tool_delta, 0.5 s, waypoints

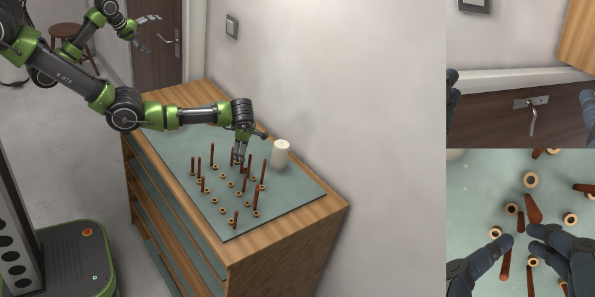R 121 870 1040, 0 100 0, -32 0 -95, 14, tips 0 -16 146, 12 14 146, -12 15 147. L -255 664 1553, 77 38 52, -31 93 -21, 126, tips 0 75 145, 12 -74 147, -12 -74 147. Base. Camera 1825, 4 63 78, 100 -6 0

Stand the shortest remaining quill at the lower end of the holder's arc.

R500501518500500500496t500502500i500499500m500498500 L500500500500500500500
